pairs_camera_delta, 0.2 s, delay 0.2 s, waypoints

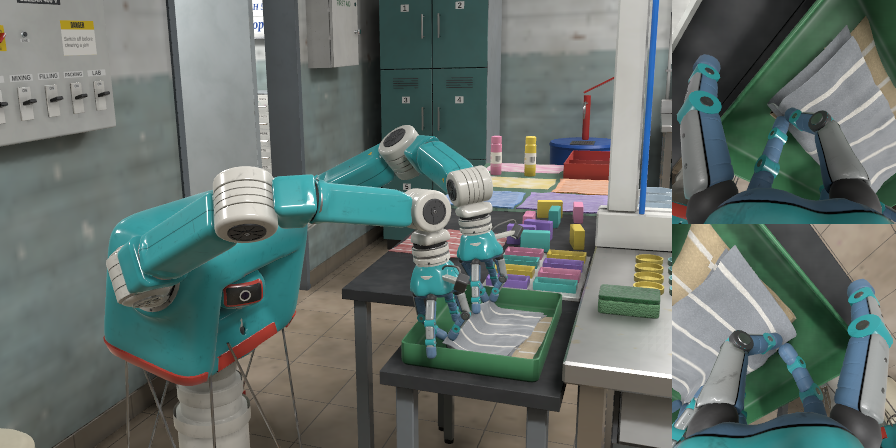R 181 184 1208, 18 97 17, -90 10 42, 0, tips 0 -12 121, 79 0 120, 0 2 120, -79 0 120. L 287 136 1385, 19 97 17, 89 -9 -44, 0, tips 0 11 124, 79 0 120, 0 -2 126, -81 0 119. Base. Camera 509, -3 -97 -24

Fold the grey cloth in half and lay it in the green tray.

R: position x=-1 y=+2 z=+1 rotation rx=+0.2 ry=-0.1 rz=+0.5 grip=+1 thumb thumb_x=+0 thumb_y=+2 thumb_z=-1 index index_x=+0 index_y=+0 index_z=+0 middle middle_x=+0 middle_y=-1 middle_z=+0 ring ring_x=-1 ring_y=+0 ring_z=+0 | L: position x=-1 y=+2 z=+1 rotation rx=+0.2 ry=-0.1 rz=+0.5 grip=+1 thumb thumb_x=+0 thumb_y=-9 thumb_z=-5 index index_x=+1 index_y=+0 index_z=+0 middle middle_x=+0 middle_y=+12 middle_z=-6 ring ring_x=+0 ring_y=+0 ring_z=+0 | base forward=+0 left=+0 turn_left=-0.1
